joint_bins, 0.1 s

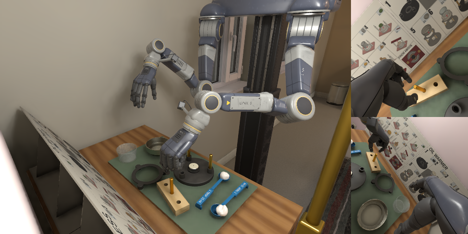R joints -19 30 36 108 10 -102 -39, 501 -199 1075, 5 2 -100, 90 43 6, 96, tips 15 -12 123, 21 106 124, 4 106 125, -13 107 122, -28 104 102. L joints 18 42 -53 69 20 -61 22, 621 86 948, 0 0 -100, -98 20 0, 15, tips 15 -26 124, 15 -68 126, 6 -44 74, -10 -40 66, -21 -39 59. Torso joints 716. Base. Camera 971 484 1364, -62 -67 -41, -73 68 -2

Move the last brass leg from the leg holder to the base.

128 128 128 128 128 128 128 255 128 128 128 128 128 128 128 128 128 128 128 128 128 128 128 127 128 128 127 128 129 128 41 128 128 128 128 128 128 128 128 128 128 128 128 128 128 128 128 128 128 128
